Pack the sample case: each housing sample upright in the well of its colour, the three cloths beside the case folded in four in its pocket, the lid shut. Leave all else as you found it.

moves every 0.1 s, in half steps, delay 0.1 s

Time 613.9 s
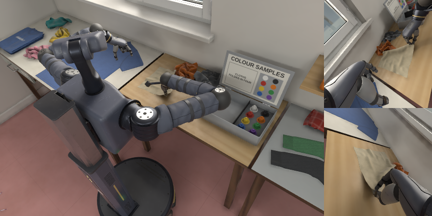C548 R484739489500600500492500600000t515541623i516555624m507545563r490543556l478542551e546677411 L425700536500600500404500473051t515498625i516408626m506456574r490460566l479461559e327669508

L520536483500504500500m500500499r499500500l500501500
L520538483500506500500t500491499i500508499r500500501
L520538483500506500500t500491499i500509499m500500501r500500501l500500501
L518538484500506500500t500490500i500511500
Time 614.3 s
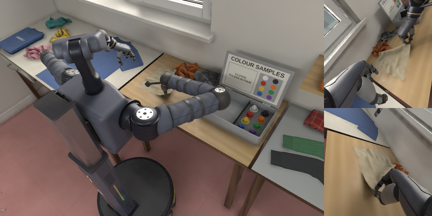C548 R484739489500600500492500600000t515541623i516555624m507545563r490543556l478542551e546677411 L430708532500600500403500476041t515492625i515415626m506456573r490460566l479461559e329671510

L518538481t500499500i500502500
L518538481500504500500t500494500i500506500m500500498r500500498l500500499
L518538484501506499500t500496500i500506500m500500501r500499500l501500500
L518538484501506499500t500490500i500512500m500500501r500500501
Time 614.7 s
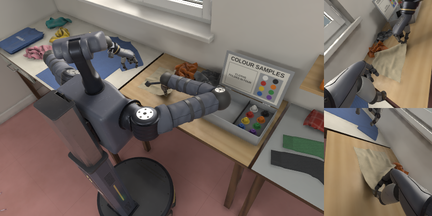C548 R484739489500600500492500600000t515541623i516555624m507545563r490543556l478542551e546677411 L434716528500600500402500480031t515485624i515422625m506456574r490460566l479461559e332674511

L518538484500506500500t500491500i500505500m500500501r500500501l500500501
L517538486t500496500i500505500
L517540486500502500500t500496500
L515540484500502500500t500498499i500505499
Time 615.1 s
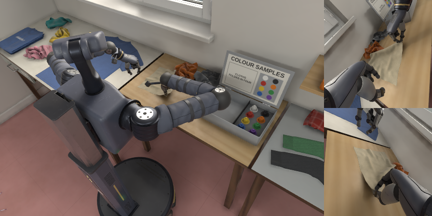C548 R484739489500600500492500600000t515541623i516555624m507545563r490543556l478542551e546677411 L438724525500600500401500484016t515475624i515431626m506456574r490460566l479461560e334678513

L517538486500504500500t500493498i500509498m500500498r500500498l501500498e513512507
L515536487t500499500i500502500m500501500r500500499l501500500
L513530490500502500500t500496499i500504499m500500499r500500499l500500499
L508522491t500502501i500495501m500500501r500500501l500500501
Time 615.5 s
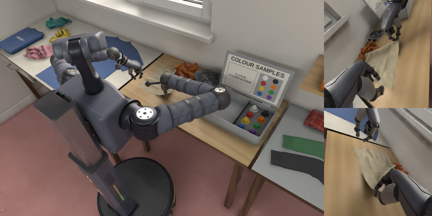C548 R484739489500600500492500600000t515541623i516555624m507545563r490543556l478542551e546676411 L441733522500600500401500486008t515471623i516438624m506457573r490460565l479461559e337681514

L504512496
L503506497
hold
hold
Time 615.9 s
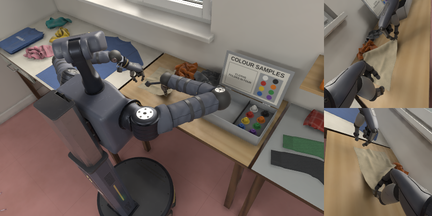C548 R484739489500600500492500600000t515541623i516555624m507545563r490543556l478542551e546676411 L442736521500600500401500486012t515472624i516434625m506457574r490460566l479461560e339683515

Li499500500
L500502500
L500518500
L501534499
L503538500
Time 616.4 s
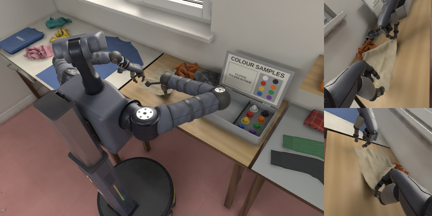C548 R484739489500600500492500600000t515541623i516555624m507545563r490543556l478542551e546676411 L442739521500600500401500486012t515473624i515434625m506457574r490460566l479461560e339683515

L501534501
L500526500
L499522499
L500516500
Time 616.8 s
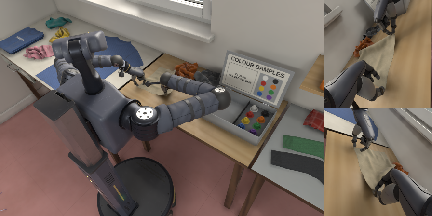C548 R484739489500600500492500600000t515541623i516555624m507545563r490543556l478542551e546676411 L443745521500600500401500486012t515473624i515434625m506457574r490460566l479461560e340686514

L500510500
hold
L499506499i500501500
Lt500493499i501506499m500500499r500500499l500500499
R500500500 Lt501487497i502512497m500500497r500500497l500500497
